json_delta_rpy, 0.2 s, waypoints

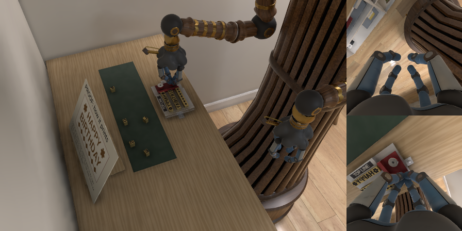R 409 -262 862, 0 0 -100, -99 -17 0, 3, tips 0 -11 180, 12 -1 180, 0 12 180, -15 1 180. L 177 240 835, 0 0 -100, -1 -100 0, 34, tips 0 27 179, 27 0 179, 0 -27 178, -27 0 179. Base. Camera 826 638 1844, -27 -57 -78, -91 42 0

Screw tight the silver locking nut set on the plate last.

{"right": {"position": {"x": 0.0, "y": 1.8, "z": 0.9}, "rotation": {"roll": 0.0, "pitch": 0.0, "yaw": 22.5}, "grip": 0.06, "thumb": {"thumb_x": 0.0, "thumb_y": -7.1, "thumb_z": -1.2}, "index": {"index_x": 5.7, "index_y": 1.0, "index_z": -2.1}, "middle": {"middle_x": -0.4, "middle_y": 5.5, "middle_z": -2.1}, "ring": {"ring_x": -2.4, "ring_y": -1.0, "ring_z": -1.1}}, "left": {"position": {"x": 0.0, "y": 0.1, "z": -0.2}, "rotation": {"roll": -0.1, "pitch": 0.0, "yaw": 0.0}, "grip": 0.18, "thumb": {"thumb_x": 0.0, "thumb_y": 0.2, "thumb_z": -0.2}, "index": {"index_x": 0.1, "index_y": 0.0, "index_z": 0.0}, "middle": {"middle_x": 0.0, "middle_y": -0.8, "middle_z": 0.3}, "ring": {"ring_x": -0.3, "ring_y": 0.0, "ring_z": -0.5}}, "base": {"forward": 0.1, "left": 0.1, "turn_left": 0.0}}
